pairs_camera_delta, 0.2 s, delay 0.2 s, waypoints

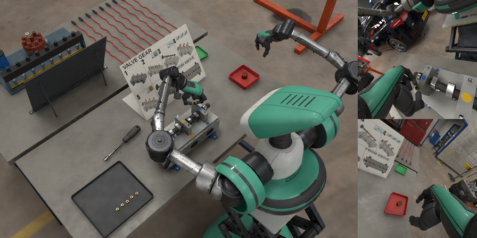R 383 -315 1682, 2 61 79, -43 -71 55, 23, tips 15 21 125, 15 73 125, 6 44 74, -10 40 66, -21 39 59. L 68 -66 1621, 1 61 79, -99 13 -8, 8, tips 17 -30 106, 18 -63 108, 7 -43 69, -9 -40 61, -22 -40 54. Base. Camera 1404, -2 -61 -80

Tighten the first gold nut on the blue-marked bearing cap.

R: position x=+0 y=+0 z=+0 rotation rx=+0.2 ry=+0.1 rz=+0.0 grip=+1 thumb thumb_x=+0 thumb_y=+0 thumb_z=+0 index index_x=+0 index_y=+0 index_z=+0 middle middle_x=+1 middle_y=+0 middle_z=-1 ring ring_x=+0 ring_y=+0 ring_z=+0 little little_x=+1 little_y=+0 little_z=+0 | L: position x=-1 y=+0 z=-1 rotation rx=-0.8 ry=-30.1 rz=-40.1 grip=-1 thumb thumb_x=+0 thumb_y=-1 thumb_z=+0 index index_x=+0 index_y=+0 index_z=+0 middle middle_x=-1 middle_y=-1 middle_z=+5 ring ring_x=+0 ring_y=+0 ring_z=+3 little little_x=+0 little_y=+0 little_z=+3 | base forward=-1 left=+0 turn_left=+0.0
